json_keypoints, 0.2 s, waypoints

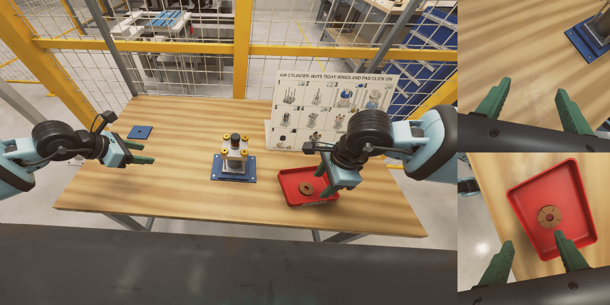R 385 -253 113, 0 0 -100, 100 -2 0, 58. L 456 295 125, 45 -46 -77, -71 -71 0, 64. Base. Camera 134 4 558, 62 3 -78, 6 -100 0
{"right": {"points": [384.4, -253.2, 233.3, 345.9, -252.0, 113.2, 423.6, -253.5, 113.4]}, "left": {"points": [401.5, 349.2, 217.0, 425.7, 264.8, 124.9, 485.5, 324.3, 124.7]}, "base": [0.0, 0.0, 0.000]}

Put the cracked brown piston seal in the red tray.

{"right": {"points": [349.8, -254.7, 258.3, 311.0, -254.0, 138.3, 388.7, -255.5, 138.3]}, "left": {"points": [400.9, 349.4, 216.7, 425.5, 265.2, 124.7, 485.1, 324.7, 124.7]}, "base": [0.1, 0.3, 0.000]}
